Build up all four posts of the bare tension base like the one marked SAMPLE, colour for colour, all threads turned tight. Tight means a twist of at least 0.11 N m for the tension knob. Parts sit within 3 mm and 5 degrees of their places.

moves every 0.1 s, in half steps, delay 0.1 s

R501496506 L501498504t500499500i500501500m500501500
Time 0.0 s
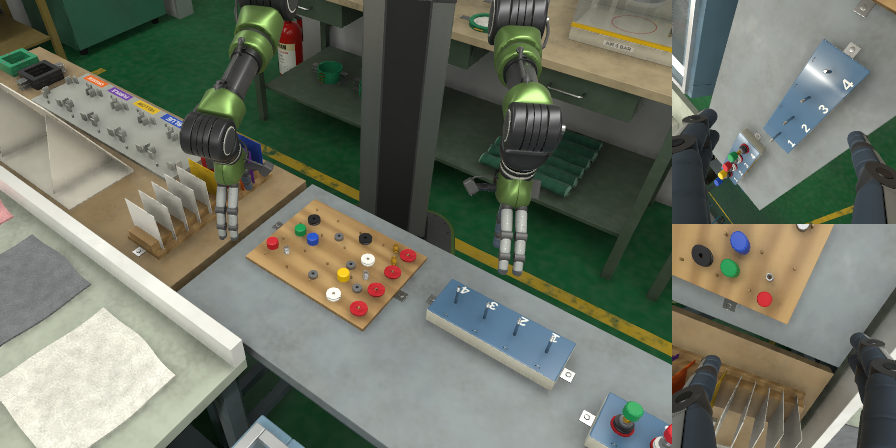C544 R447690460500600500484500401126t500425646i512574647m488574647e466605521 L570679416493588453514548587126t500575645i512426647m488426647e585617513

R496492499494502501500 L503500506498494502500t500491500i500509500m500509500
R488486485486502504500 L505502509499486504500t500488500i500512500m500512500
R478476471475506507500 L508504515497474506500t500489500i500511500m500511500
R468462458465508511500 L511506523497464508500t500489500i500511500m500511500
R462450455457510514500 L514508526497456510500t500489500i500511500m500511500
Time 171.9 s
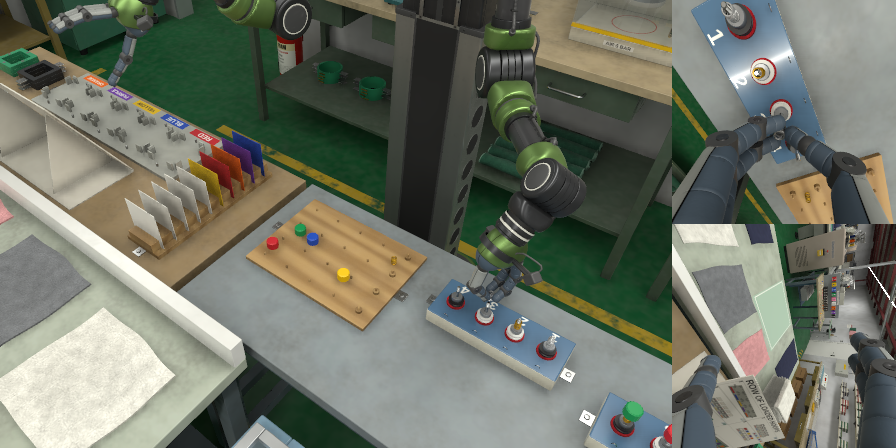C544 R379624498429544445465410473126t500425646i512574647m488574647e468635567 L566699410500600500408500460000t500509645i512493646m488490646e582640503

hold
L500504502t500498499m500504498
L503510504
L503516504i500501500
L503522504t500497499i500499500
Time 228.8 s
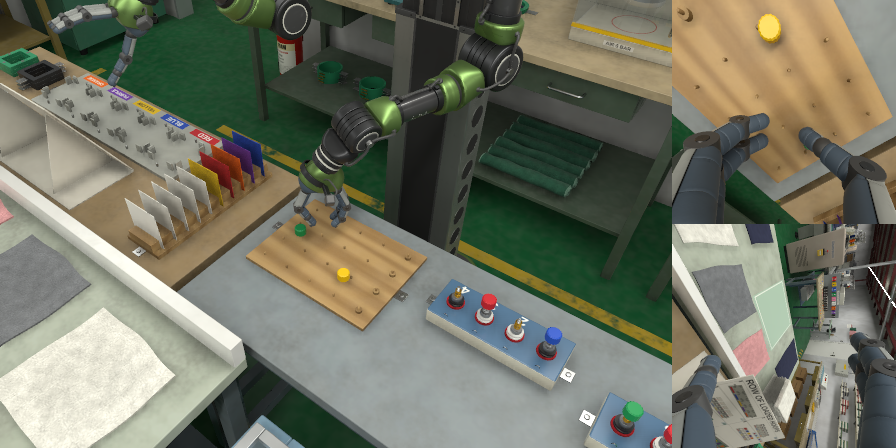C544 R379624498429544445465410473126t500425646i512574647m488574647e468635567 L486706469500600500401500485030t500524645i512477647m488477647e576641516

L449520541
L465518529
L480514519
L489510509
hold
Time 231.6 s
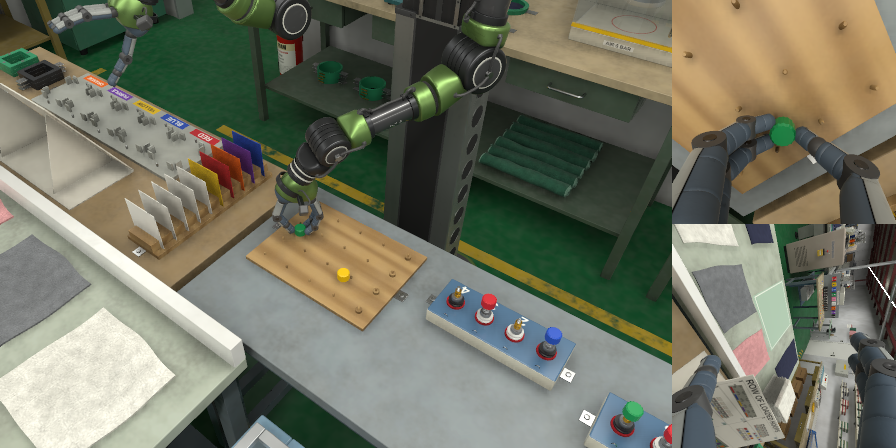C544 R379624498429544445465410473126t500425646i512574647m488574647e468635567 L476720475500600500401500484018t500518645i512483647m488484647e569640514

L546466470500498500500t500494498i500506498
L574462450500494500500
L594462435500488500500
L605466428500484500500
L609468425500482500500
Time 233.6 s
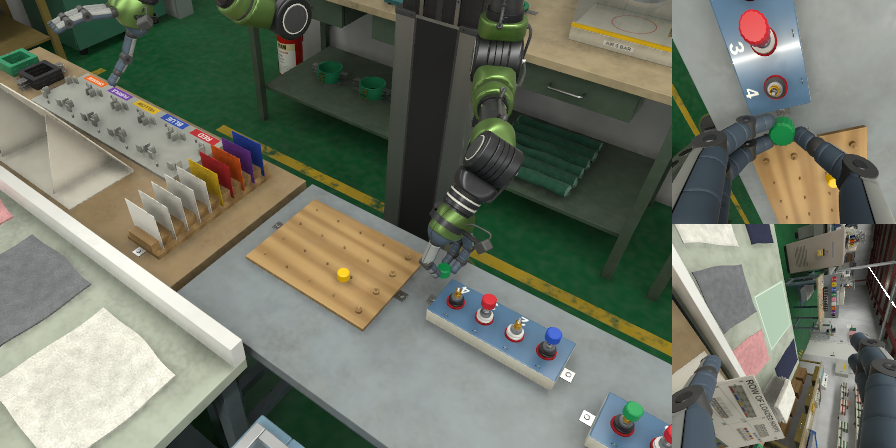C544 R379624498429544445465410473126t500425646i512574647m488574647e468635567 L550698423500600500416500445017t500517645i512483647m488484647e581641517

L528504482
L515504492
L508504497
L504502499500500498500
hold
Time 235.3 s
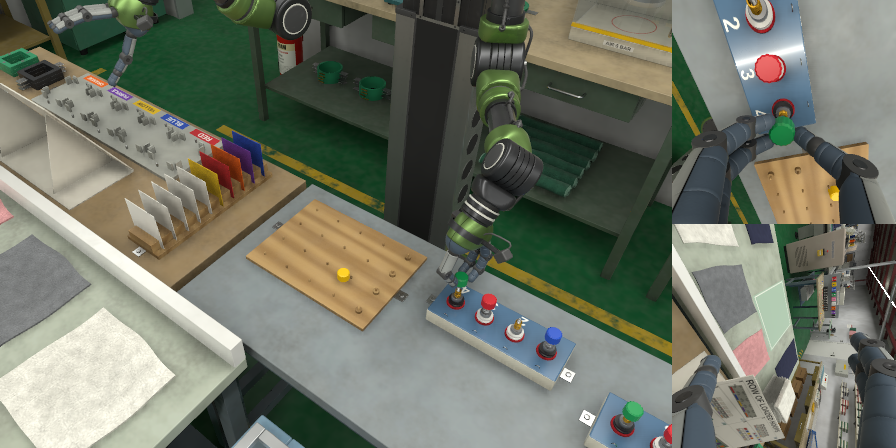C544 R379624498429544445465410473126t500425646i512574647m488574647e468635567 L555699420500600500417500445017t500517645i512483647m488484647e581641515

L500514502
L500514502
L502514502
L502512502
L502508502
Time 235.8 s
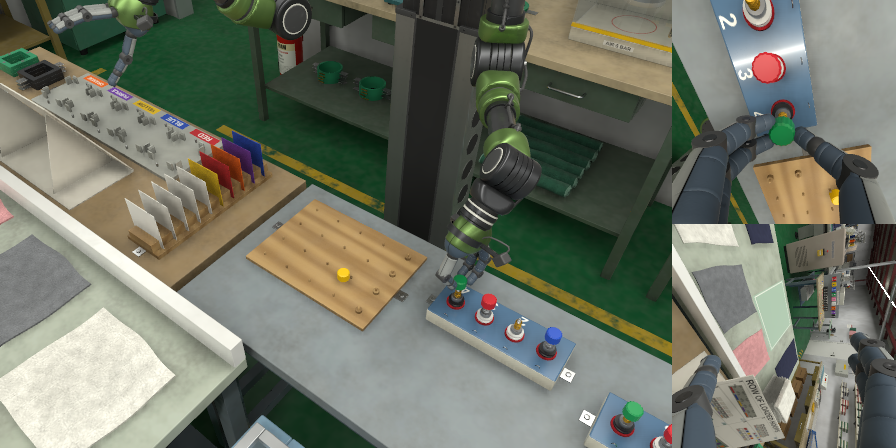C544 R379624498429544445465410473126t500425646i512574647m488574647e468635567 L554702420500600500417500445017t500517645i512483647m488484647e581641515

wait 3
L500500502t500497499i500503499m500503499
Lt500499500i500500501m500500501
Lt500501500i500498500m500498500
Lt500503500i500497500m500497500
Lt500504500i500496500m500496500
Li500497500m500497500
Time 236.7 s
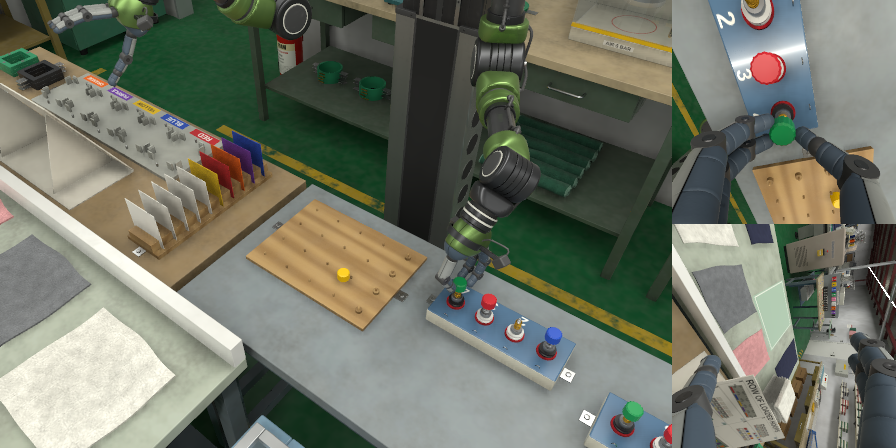C544 R379624498429544445465410473126t500425646i512574647m488574647e468635567 L554703420500600500417500445022t500520646i512481647m488482647e581641515

Lm500497500
hold
L513498508
L533496522
L517496538
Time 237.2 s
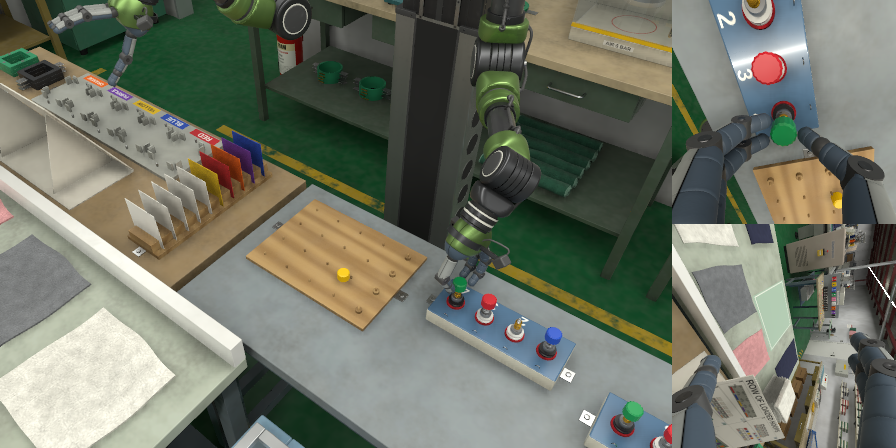C544 R379624498429544445465410473126t500425646i512574647m488574647e468635567 L556702421500600500417500444029t500524646i512478647m488478647e581641516

L469498553
L443500528t500492499
L449500468t500492498
L495498418t500498500
L554500406
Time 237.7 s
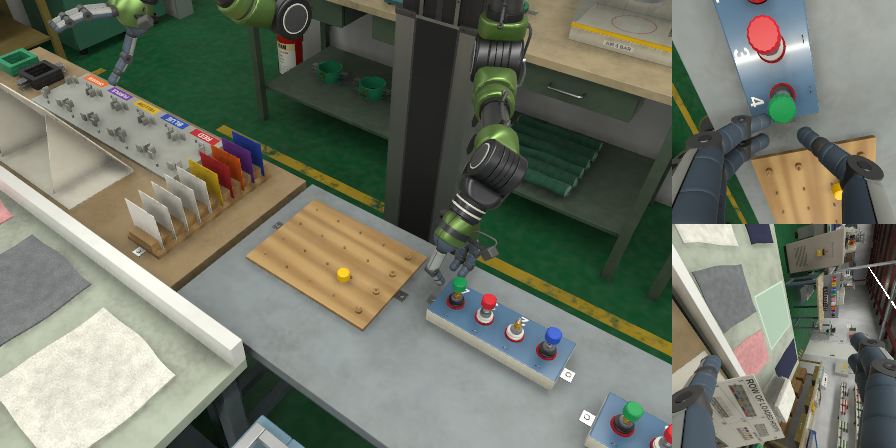C544 R379624498429544445465410473126t500425646i512574647m488574647e468635567 L550702421501600500417501444030t500521645i512470648m488478647e581641515

L578498447t500501500i500509498
L563498518i500510498m500505499
L510502577i500503499m500507498
L448500596m500502499
L424498554i500499500
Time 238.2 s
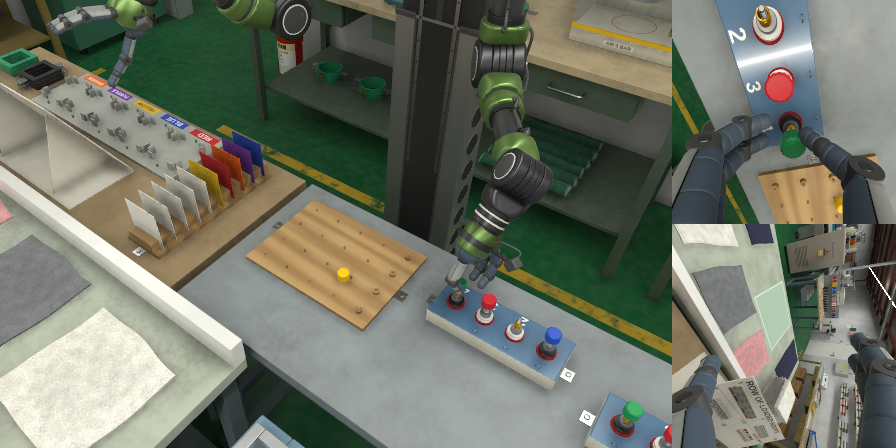C544 R379625497429544445465410473126t500425646i512574647m488574647e468635567 L558702420500600499417500444031t500527647i512479646m488479646e581641515

L442498485
L492496424
L554500406500500502500
L579500443i500508499
L565502516i500510499
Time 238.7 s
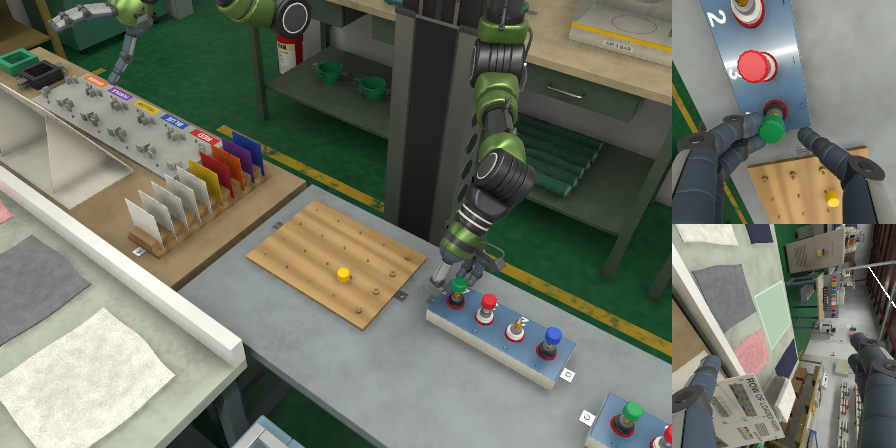C544 R379625498429544445465410473126t500425646i512574647m488574647e467635567 L556702415500600500417500444031t500523645i512476647m488473647e580641510

L510502575i500503500m500506499
L448498596m500502500
L424496554
L442498485
L492496424
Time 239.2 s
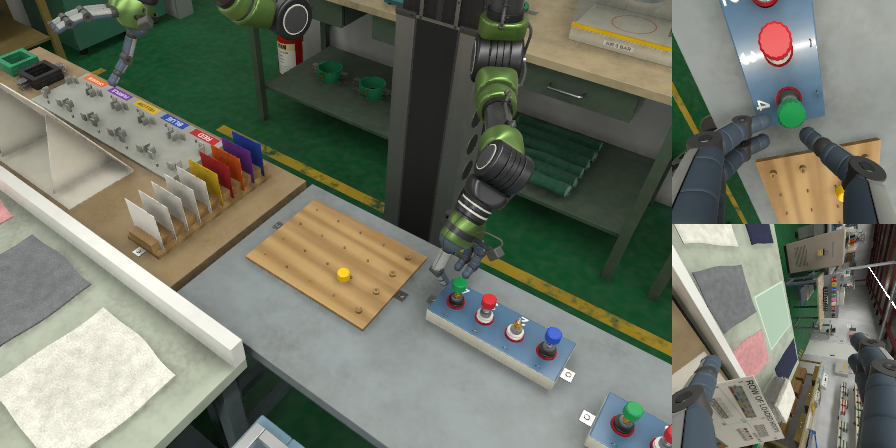C544 R379624498429544445465410473126t500425646i512574647m488574647e468635567 L550702425500600500417500444027t500523646i512479647m488478647e581641519

L554500406
L579500443
L565502516i500510498
L510502575i500503499m500506499
L448498596m500502500
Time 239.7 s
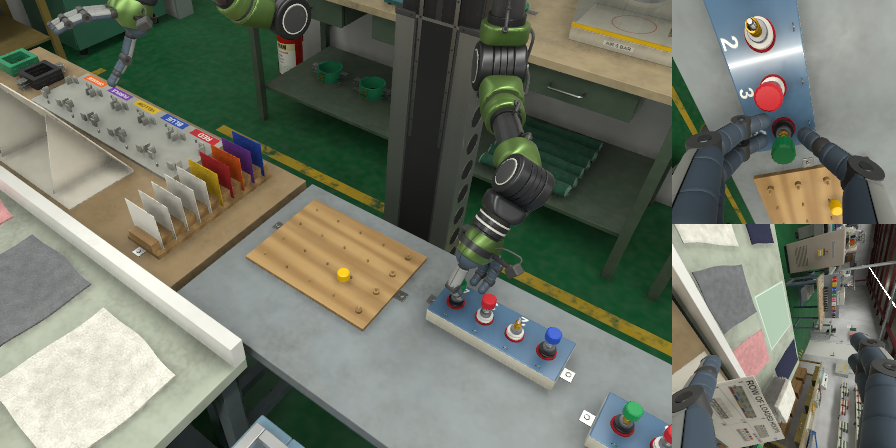C544 R379625497429544445465410473126t500425646i512574647m488574647e468635567 L559703418500600500417500444028t500523646i512479646m488478647e581641515

L424496554t500499500
L441498483t500493499
L494496424
L554500406t500499500
L579500443
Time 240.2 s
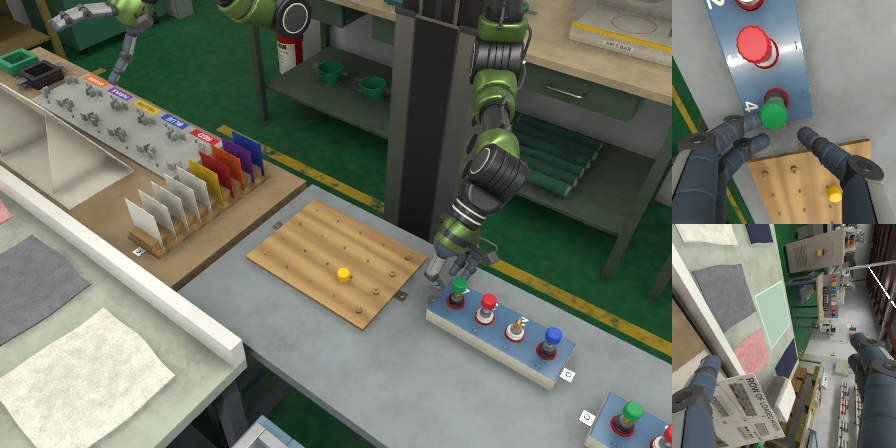C544 R379624499429544445465410473126t500425646i512574647m488574647e468635567 L552703418500600501417500444032t500522646i512471648m488476647e580641512

L563502516i500510498m500503499
L510502575i500503500m500506499
L448498596m500502499
L424496554
L442498485t500493498i500499500
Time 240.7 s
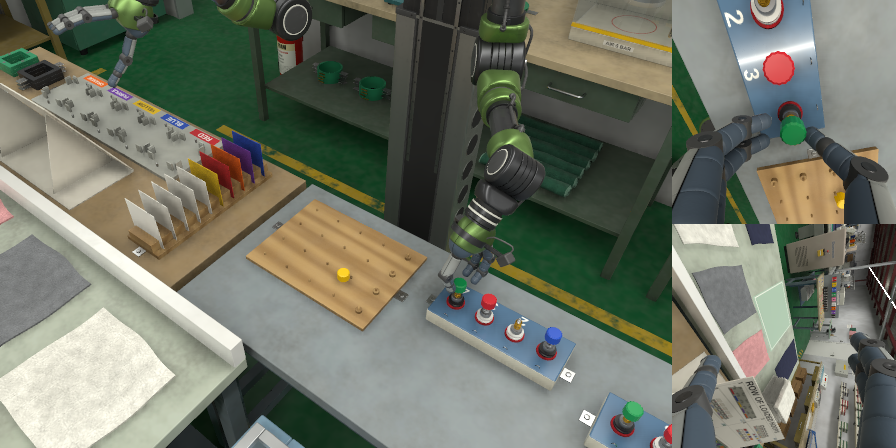C544 R379624497429544445466410473126t500425646i512574647m488574647e468635567 L553703425500600500417500444028t500524646i512479647m488479646e582641520

L494496424t500498499
L554500406
L579500443i500508498
L565500516i500510498m500503500
L510502573i500503499m500506499
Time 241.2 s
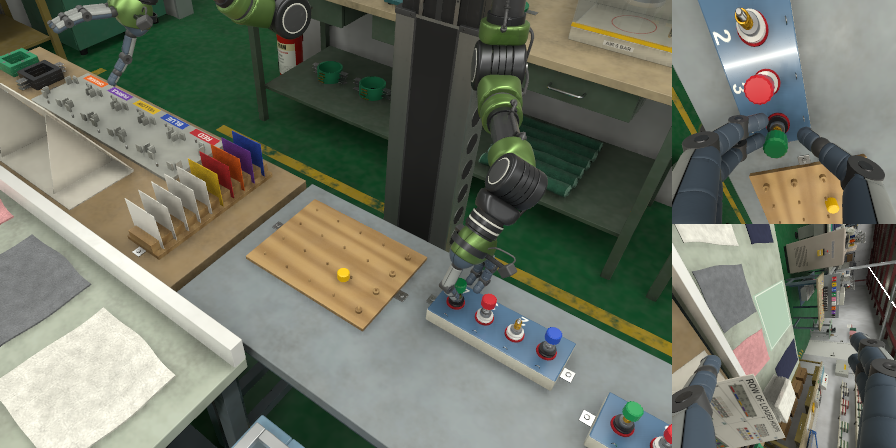C544 R379625497429544445465410473126t500425646i512574647m488574647e467635567 L559703415500600500417500444028t500522645i512478646m488477647e581641511

L448498596i500501500m500502500
L424496554
L442498485t500493499i500499501
L494498424t500498500
L554500406
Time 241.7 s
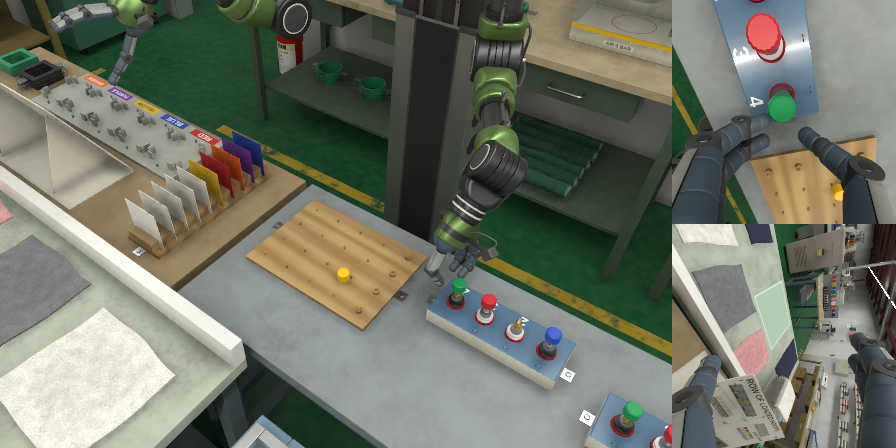C544 R379624499429544445465410473126t500425646i512574647m488574647e468635567 L550703422500600500417500444030t500522646i512471648m488479647e581641515

L579500443i500508499
L563500516i500510498
L510502575i500503499m500506499
L448498596m500502500
L426496554
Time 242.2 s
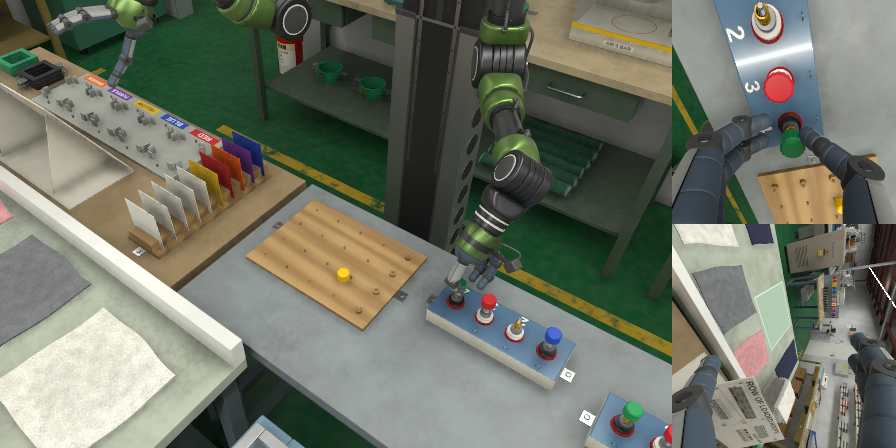C544 R379624497429544445466410473126t500425646i512574647m488574647e468635567 L556703422500600500417499444033t500529647i512479646m488479647e581641518

L441498483t500493498
L494498424
L554500406t500499500
L568502437i500508499
L532502496i500510498m500503499
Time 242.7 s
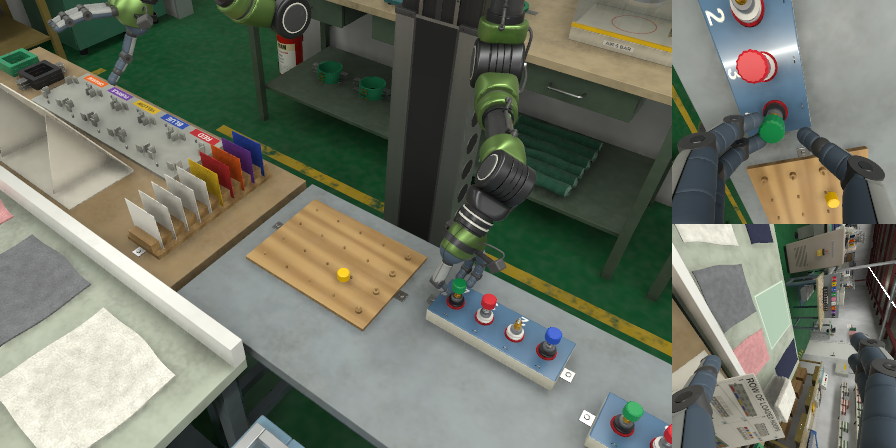C544 R379625498429544445465410473126t500425646i512574647m488574647e467635567 L556703415500600500417500444031t500522646i512476647m488473648e580641510

L495502537i500503499m500507498
L482498547m500502499
hold
Li500499501
hold
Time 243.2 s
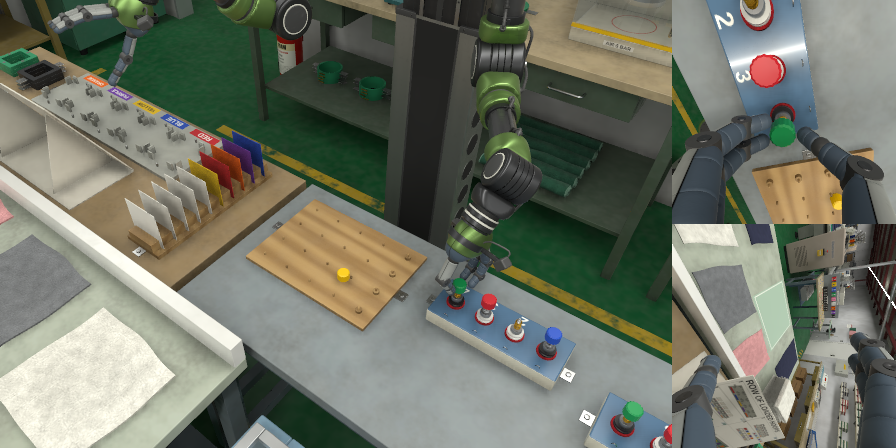C544 R379624498429544445465410473126t500425646i512574647m488574647e468635567 L555703420500600500417500444027t500522646i512479646m488478646e581641515

hold
hold
hold
L502500502
L502500502
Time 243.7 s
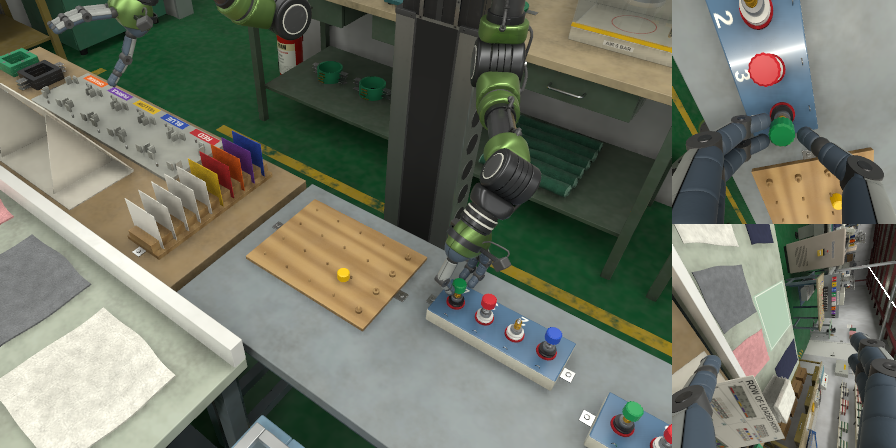C544 R379624498429544445465410473126t500425646i512574647m488574647e468635567 L555703420500600500417500444027t500522646i512478647m488478646e581641515

hold
hold
hold
Lt500495500i500505500m500504500
Li500506500
Lt500494500i500506500m500504501
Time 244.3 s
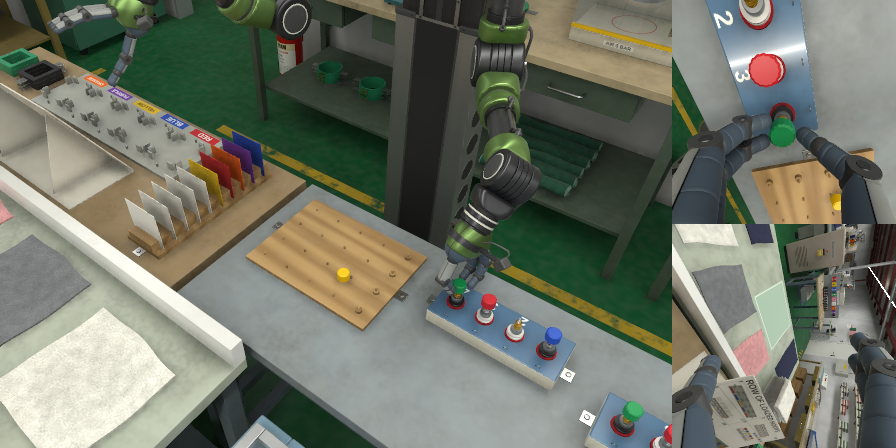C544 R379624498429544445465410473126t500425646i512574647m488574647e468635567 L555704419500600500417500444021t500519646i512481647m488481646e581641515

Lt500499499i500506499m500505500
Lt500496498i500503498m500502499
Lt500488495i500509496m500508496
Lt500480492i500513495m500513495
Lt500479490i500515494m500514494
L502496502500502500500t500480491m500514495
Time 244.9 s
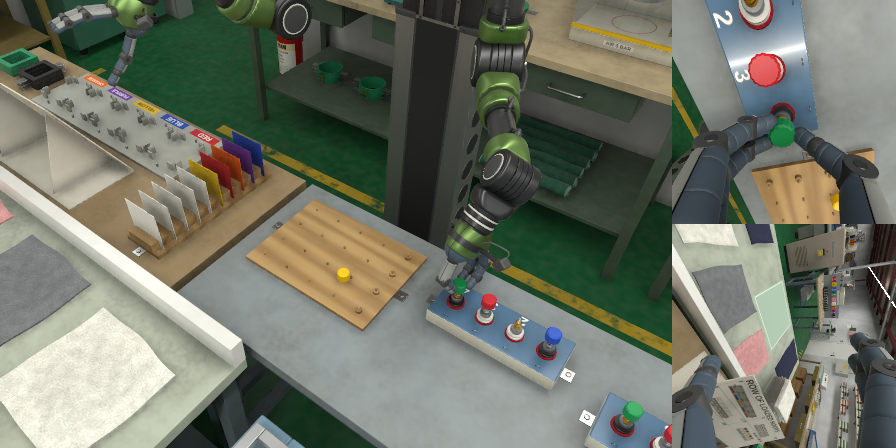C544 R379624498429544445465410473126t500425646i512574647m488574647e468635567 L554704419500600500417500444016t500517645i512484646m488483646e581641515

L502496502500516500500
L502496502500532500500
L503496504500544500500
L503496504500550500500
L503496504500552500500
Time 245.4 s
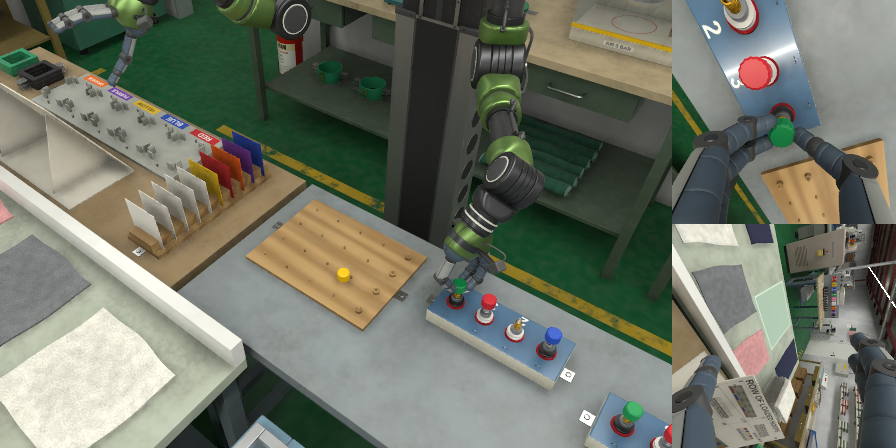C544 R379624498429544445465410473126t500425646i512574647m488574647e468635567 L554704420500600500407500462016t500517645i512484646m488483646e581641512

L503496504500550500500
L503496504500542500500
L503496504500532502500
L502496502500524502500
L502496502500520500500
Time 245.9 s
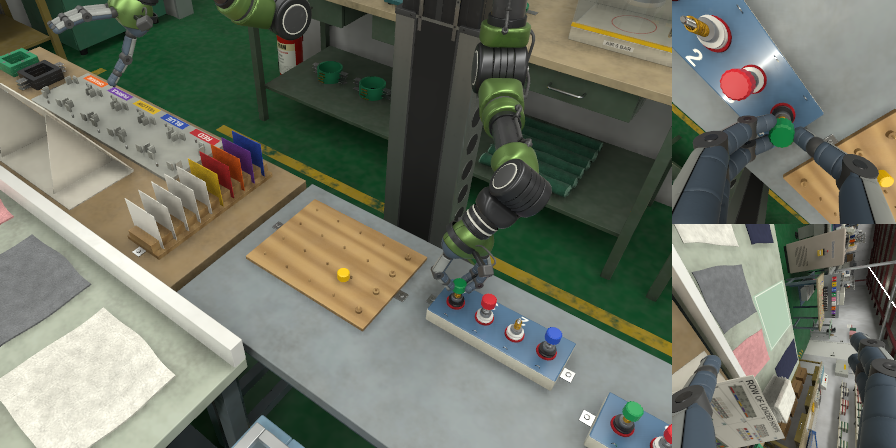C544 R379624498429544445465410473126t500425646i512574647m488574647e468635567 L554704420500600500401500488016t500517645i512484646m488484646e580641508

L502496502500520500500
L503496504500520500500
L503496504500520500500
L502498502500496500500
hold
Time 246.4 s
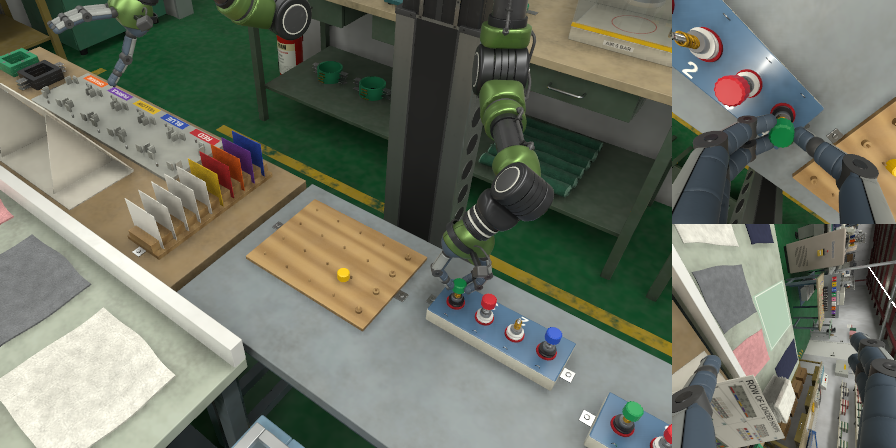C544 R379625498429544445465410473126t500425646i512574647m488574647e468635567 L554704420500600500400500498015t500517645i512484646m488484646e580640506

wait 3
Lt500489496i500509497m500508497
Lt500499500i500501500m500501500
Lt500501500i500499500m500499500
Lt500502500i500497500m500497500
L500500502t500503500i500496500m500496500
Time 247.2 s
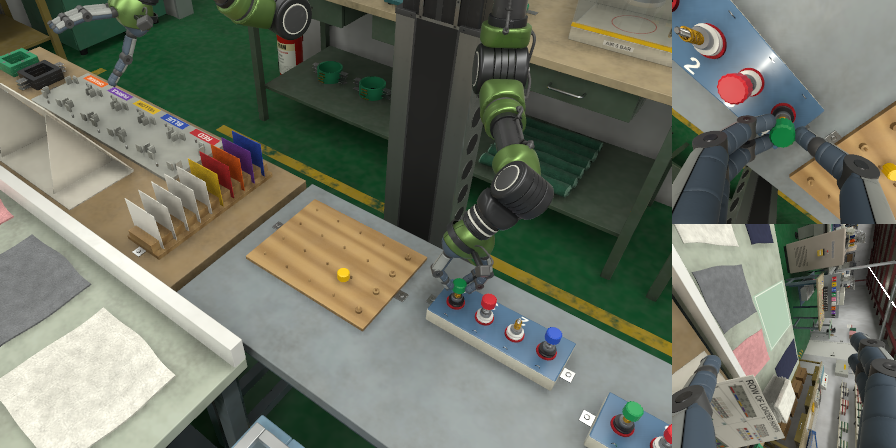C544 R379624498429544445465410473126t500425646i512574647m488574647e468635567 L555704420500600500400500493020t500519645i512483646m488482646e580640507

Li500496500m500496500
Lt500502499m500498500
Lt500502500i500497500m500498500
Lt500502500
hold
L500488502
L500466502t500501500m500499500
L495442505
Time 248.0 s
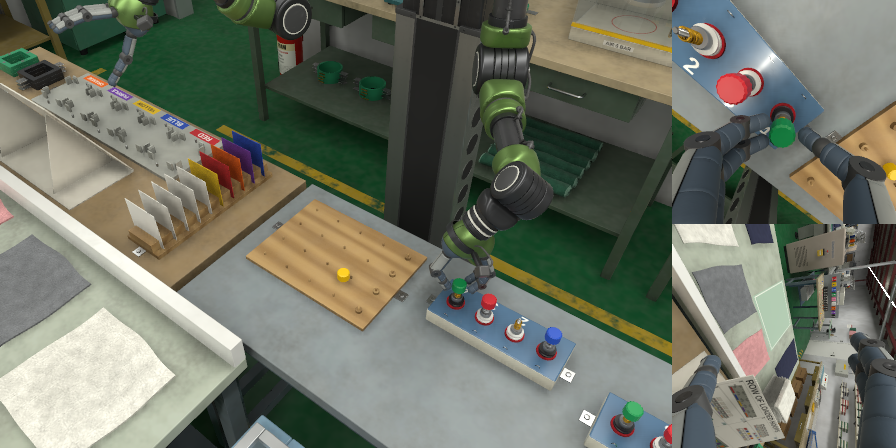C544 R379624498429544445465410473126t500425646i512574647m488574647e468635567 L554703420500600500400500494029t500523645i512477647m488478646e580640507

L477418511500502500500
L453422522500504500500
L424452534500506500500
L401490543500506500500
L391520547500506500500
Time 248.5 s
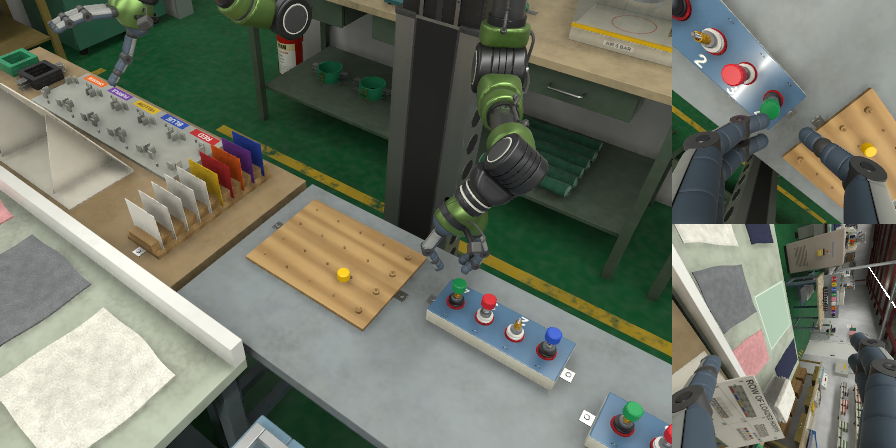C544 R379624498429544445465410473126t500425646i512574647m488574647e468635567 L546691423500600500400500496030t500524645i512477647m488477646e579641509

L387534547500506502500
L387542549500508502500
L387546549500508502500
L387546549500508502500
L391546547500506502500
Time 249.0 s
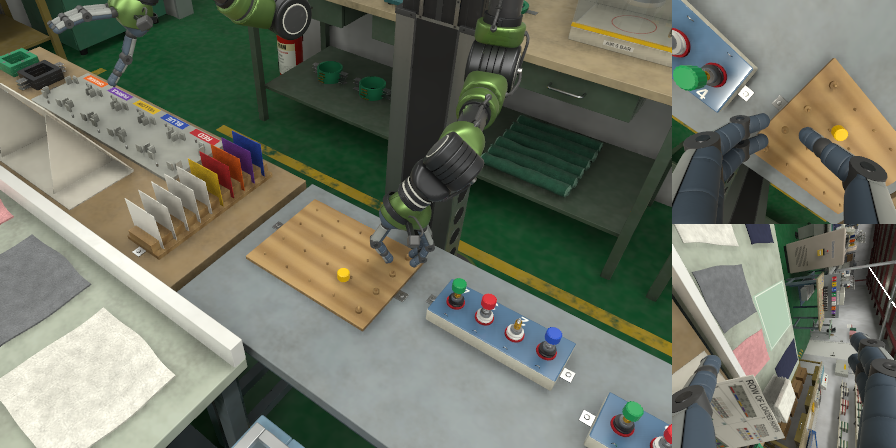C544 R379624498429544445465410473126t500425646i512574647m488574647e468635567 L523698432501600500400501501030t500524645i512477647m488477646e577641510

L399544546500506502500
L410540540
L428536534500504502500
L445532525
L462526517
